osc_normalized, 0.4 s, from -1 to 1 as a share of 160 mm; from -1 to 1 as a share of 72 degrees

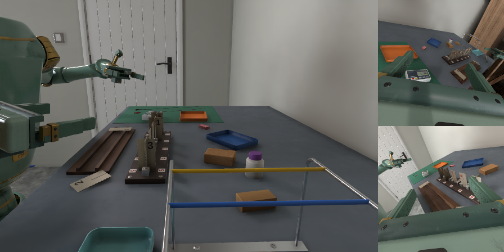R 443 -235 140, 41 91 -7, 90 -42 -12, 110. L 401 358 172, 75 -65 -11, -64 -76 16, 110. Camera 683 -652 237, -4 96 -26, 100 4 0

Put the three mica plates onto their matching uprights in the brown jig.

[0.143, 0.059, 0.009, -0.117, 0.002, 0.068, -0.72, 0.000, 0.000, 0.000, 0.000, 0.000, 0.000, -1.00]
